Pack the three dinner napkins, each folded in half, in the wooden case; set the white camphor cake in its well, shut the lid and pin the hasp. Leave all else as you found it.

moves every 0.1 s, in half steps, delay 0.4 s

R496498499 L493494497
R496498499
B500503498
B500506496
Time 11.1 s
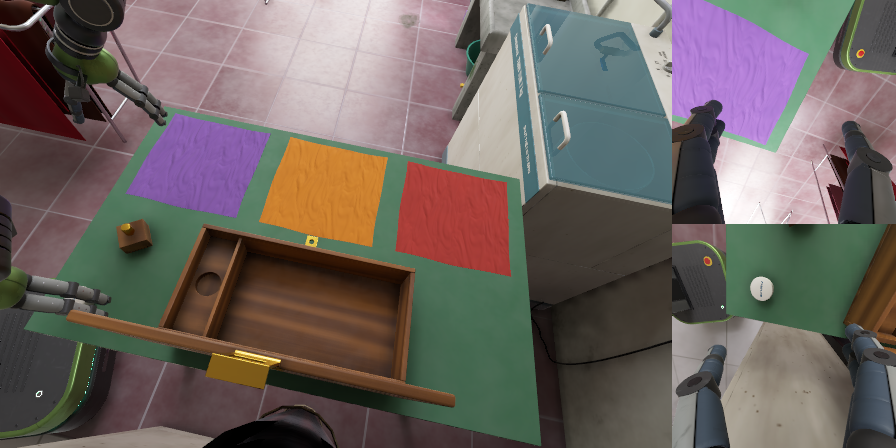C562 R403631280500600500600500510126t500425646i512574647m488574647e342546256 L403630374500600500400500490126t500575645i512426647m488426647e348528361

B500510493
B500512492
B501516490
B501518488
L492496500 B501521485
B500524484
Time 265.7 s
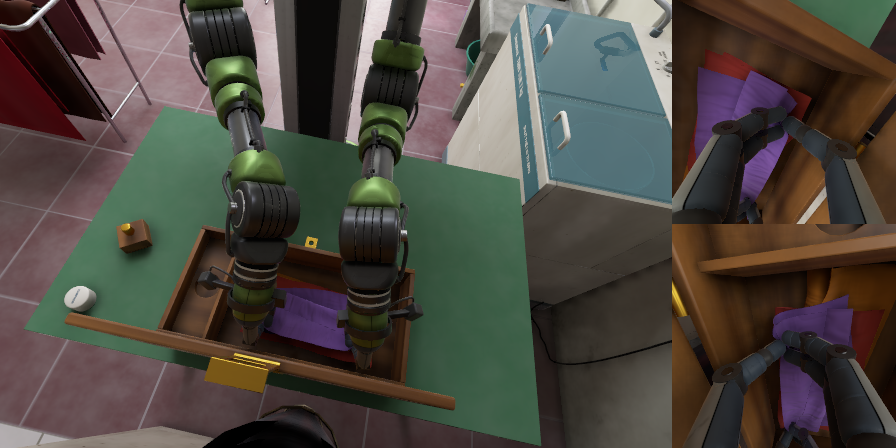C562 R475655281496599483519517597000t500493645i512506645m488506645e456601391 L517655273501599483506483402000t500507644i512494645m488494645e532617384

R506450543508500498500 L508448542510502501500
R506446543508500498500 L509446543509502499500
R507442544506500499500 L509444543509502499500
R507444544507500500500 L507444544507500500500
R507444544506500499500 L507444544
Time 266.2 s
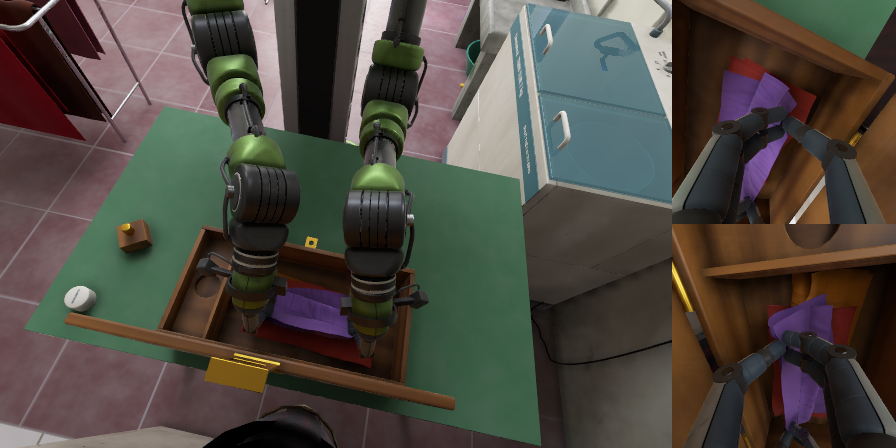C562 R476649286497599487520513597000t500493645i512506645m488506645e456603393 L517649277500599486506486401000t500507644i512494645m488494645e532618385

R505446541 L508446542504498500500
R506450538 L506448538
R505456536 L505454536
R507462535 L504462535502498499500
R506472534 L506472534
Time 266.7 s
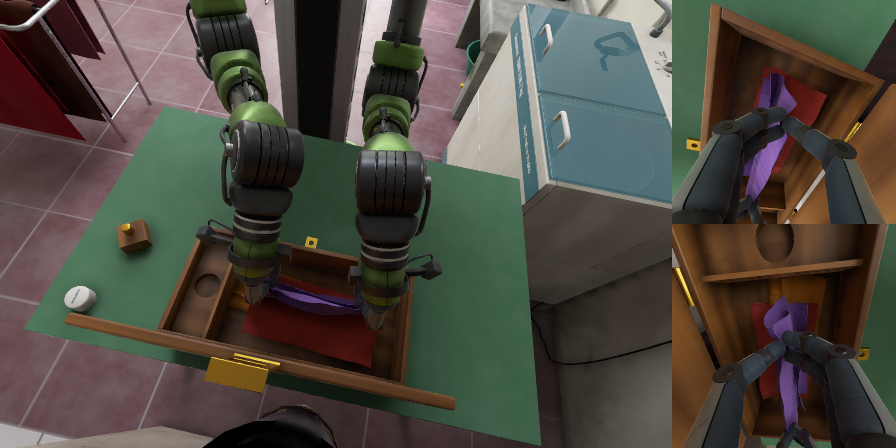C562 R478637296498600492520508598000t500493645i512506645m488506645e456607397 L520636287500600492505492400000t500507644i512494645m488494645e533620387

R506480534 L506482534500498500500
R504490530 L505490532500498500500
R504494526 L504494526
R501496518 L501496518
hold
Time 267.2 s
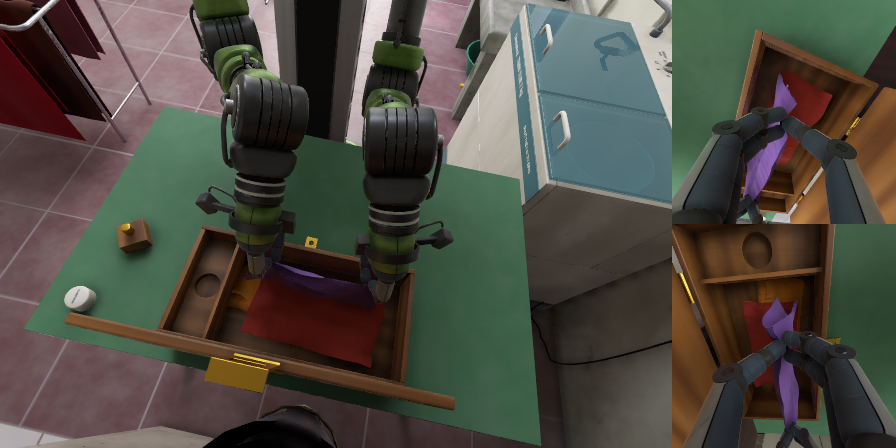C562 R479629303499600493520508598000t500493645i512506645m488506645e457609400 L521628294500600493506493400000t500507644i512494645m488494645e533621388

hold
R499500503
hold
hold
hold
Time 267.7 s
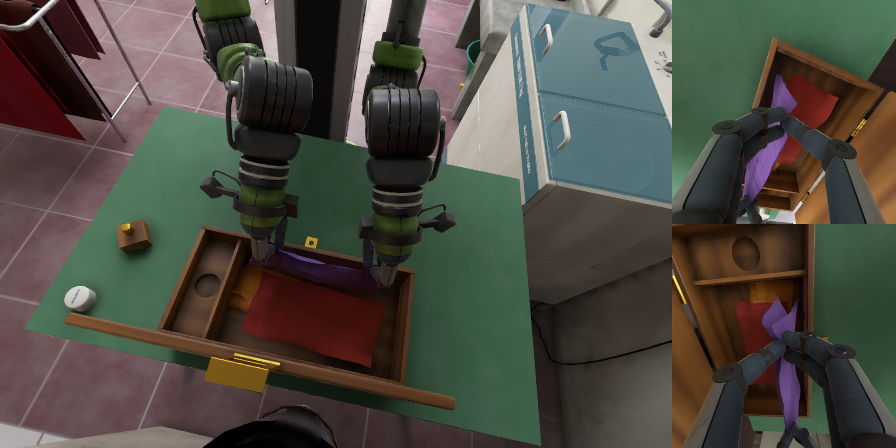C562 R480628307499600493520507598000t500493645i512506645m488506645e457611401 L522628298500600493507493401000t500507644i512494645m488494645e533622390

R502500511500502500500 L500500507
R501504518500504500500 L502504511
R504506526500506500500 L503506517
R504508530500506500500 L503508521
R504512530501506502500 L502510520
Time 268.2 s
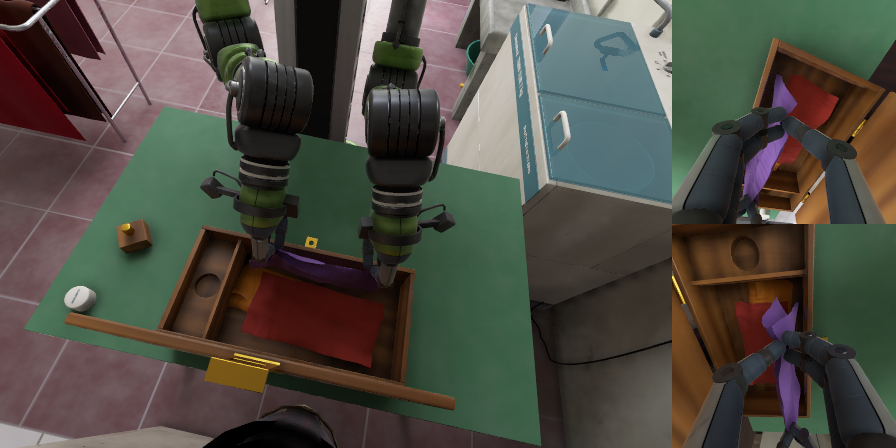C562 R480628307499600493520507598000t500493645i512506645m488506645e457611401 L522628298500600493507493401000t500507644i512494645m488494645e533622390

R503516524503506501500 L501516518503500501500
R502522515 L499522510
R500526504503502498500 L499526503503500501500
R498528492 L498528492503500501500
R494528482503498498500 L495528484503502501500
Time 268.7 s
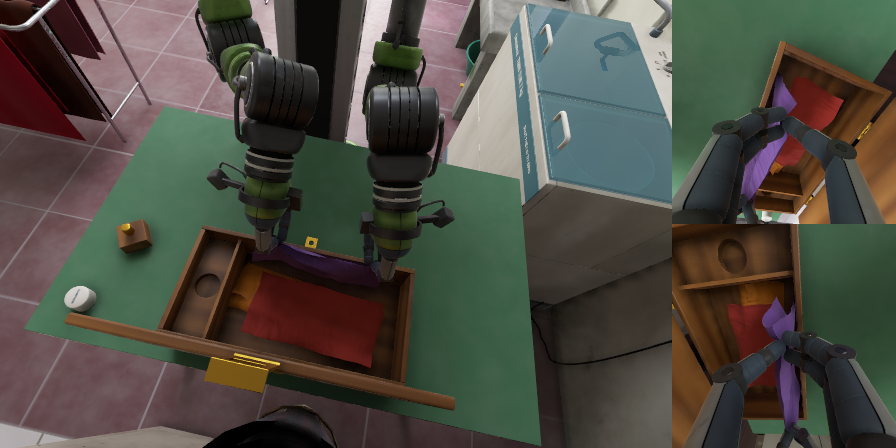C562 R481630312498600493524507597000t500493645i512506645m488506645e458614405 L522630301500600493507493401000t500507644i512494645m488494645e534624393

R491526473 L493526476503502501500
R491526468 L493524472502502499500
R490524464500498500500 L492524467
R490526459500496500500 L490524464
R489526458 L491526461
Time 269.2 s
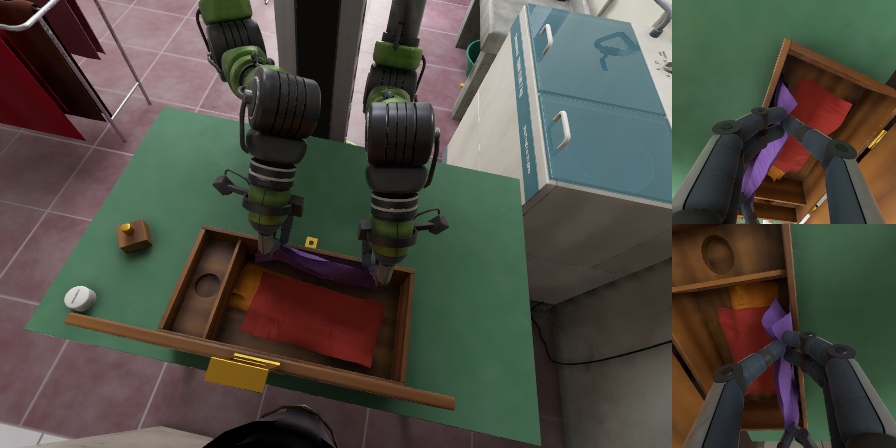C562 R481635311499600495525505597000t500493645i512506645m488506645e457614405 L522635301500600495507495400000t500507644i512494645m488494645e534624394

R488526456497498499500 L490526459497502499500
R488526456496498500500 L490526459496502500500
R490526455494498501500 L490528459493500500500
R491528457492496502500 L489528462491500501500
R490530459489496502500 L489528462490500499500
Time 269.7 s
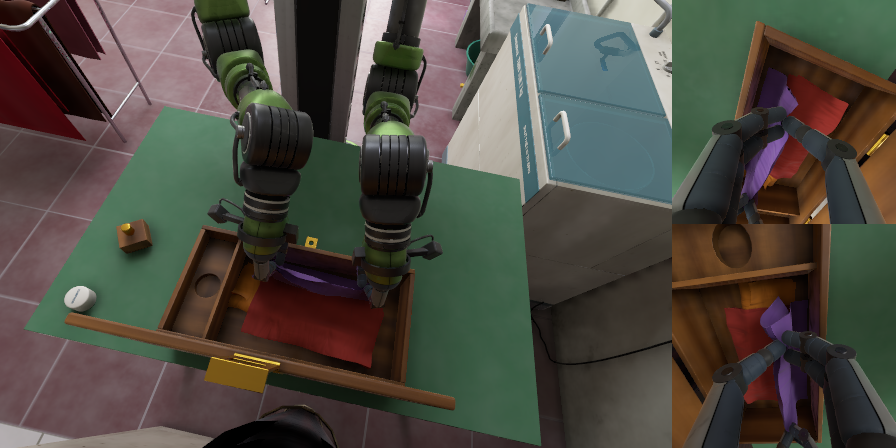C562 R479641302499600497522504597000t500493645i512506645m488506645e456610400 L521641292500600496506496400000t500507644i512494645m488494645e534622389

R488532460489498502500 L490530464490500499500
R489532462489498502500 L490530464488500500500
R490530464489500502500 L491530466488500500500
R492528467488498503500 L491530468488498500500
R493526472488500503500 L492526470488498500500
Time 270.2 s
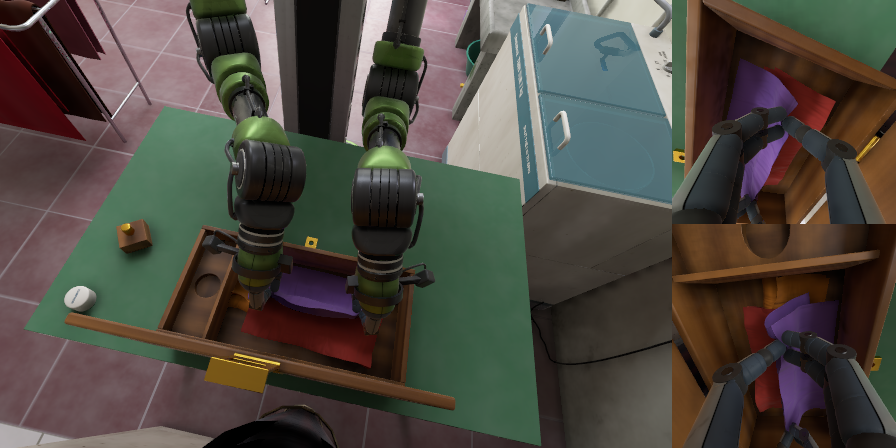C562 R477648292498600492520508598000t500493645i512506645m488506645e456606396 L519648284500600492505492401000t500507644i512494645m488494645e533620387

R493522472488500500500 L491522473488498500500
R492516475489500502500 L492516475488500500500
R494510478491500501500 L494510478490500499500
hold
R497500495 L497500495
